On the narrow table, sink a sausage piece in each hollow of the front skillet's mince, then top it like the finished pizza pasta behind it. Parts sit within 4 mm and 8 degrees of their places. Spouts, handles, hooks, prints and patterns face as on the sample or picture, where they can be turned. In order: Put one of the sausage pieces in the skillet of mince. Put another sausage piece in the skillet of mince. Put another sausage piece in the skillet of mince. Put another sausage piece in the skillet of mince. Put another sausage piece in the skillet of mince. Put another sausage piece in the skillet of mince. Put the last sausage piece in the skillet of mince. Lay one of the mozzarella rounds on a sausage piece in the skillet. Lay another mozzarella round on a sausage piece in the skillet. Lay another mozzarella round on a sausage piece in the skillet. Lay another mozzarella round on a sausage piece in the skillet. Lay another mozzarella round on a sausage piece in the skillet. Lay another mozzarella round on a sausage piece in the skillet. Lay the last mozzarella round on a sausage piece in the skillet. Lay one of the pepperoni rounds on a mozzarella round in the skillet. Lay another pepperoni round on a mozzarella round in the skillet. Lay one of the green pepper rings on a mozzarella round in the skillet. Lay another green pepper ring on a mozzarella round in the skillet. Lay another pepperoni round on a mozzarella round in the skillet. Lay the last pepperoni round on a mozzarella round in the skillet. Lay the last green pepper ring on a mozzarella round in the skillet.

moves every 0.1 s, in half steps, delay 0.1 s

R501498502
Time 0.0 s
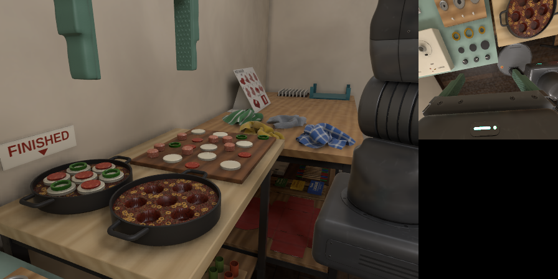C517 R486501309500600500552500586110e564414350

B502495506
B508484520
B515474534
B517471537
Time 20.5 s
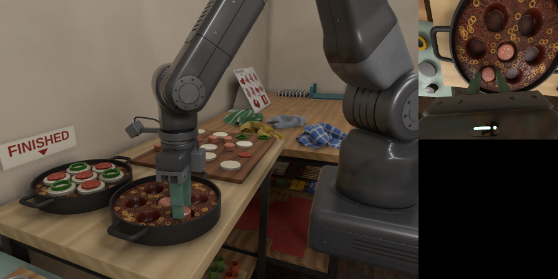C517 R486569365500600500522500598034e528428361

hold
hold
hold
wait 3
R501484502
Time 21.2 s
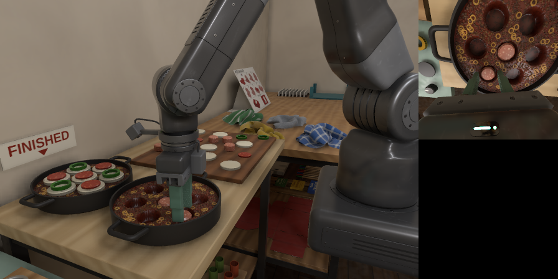C517 R486569365500600500522500598042e528428361

R501470507498500501507
R496464529
R488468554
R478480577
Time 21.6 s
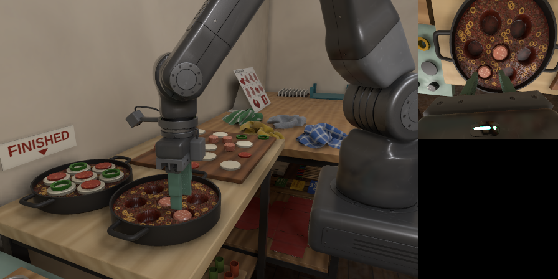C517 R484562371500600499522501598049e533424366

R475490593
R475496598
R475500598
R475500598
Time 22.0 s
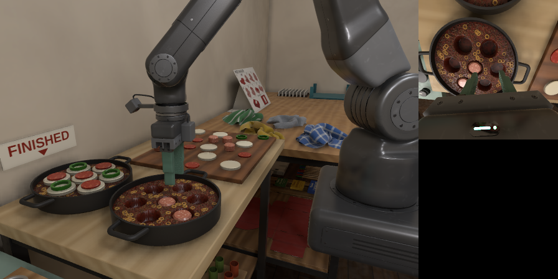C517 R479561392500600499522501598049e529426377

R475500598503500500500
R476500597
R476498597
R475498596
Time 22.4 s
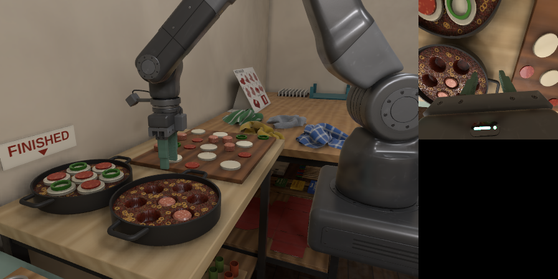C517 R473561414500600500522500598049e524430388

R475498596
R475500596
R476500597
R476498597
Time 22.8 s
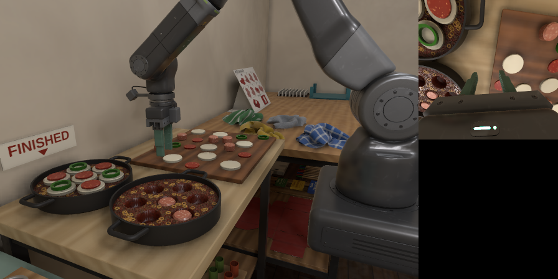C517 R467561436500600500522500598049e519435400

R475498596
R475500596
R475500596
R478504586
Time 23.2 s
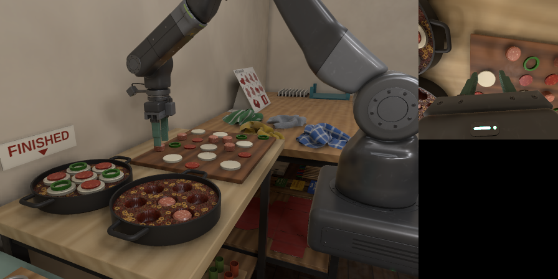C517 R461561457500600500522500598049e515443412

R482508572
R487512550
R493514529
R497510513
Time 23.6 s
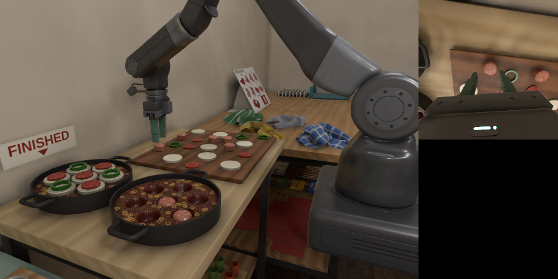C517 R458564470500600500522500598049e512450419

hold
hold
hold
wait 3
R502498496
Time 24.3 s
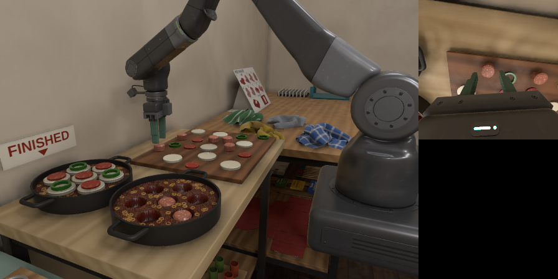C517 R458565470500600500522500598049e512450419

hold
hold
hold
R500510500500500500497
R500520500
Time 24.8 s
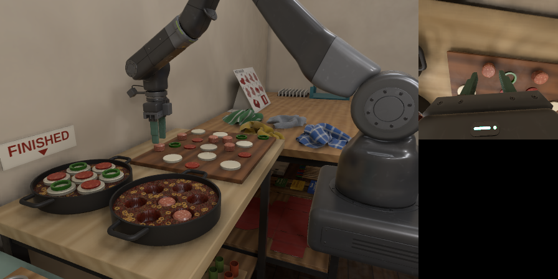C517 R458565470500600500522500598049e511450419

R502520499
R502512499500500500497
R502506499
R502500499500500500497
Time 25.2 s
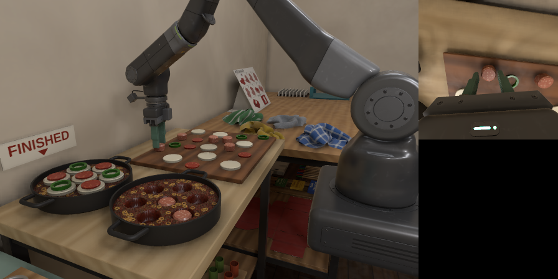C517 R457569470500600500522500598043e510452420

hold
R502498499500500500497
hold
R502498499500500500497
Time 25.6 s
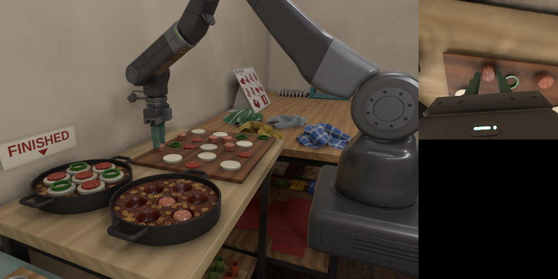C517 R458569470500600500522500598037e510452420

R502498499
hold
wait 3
R502484499
R503466495
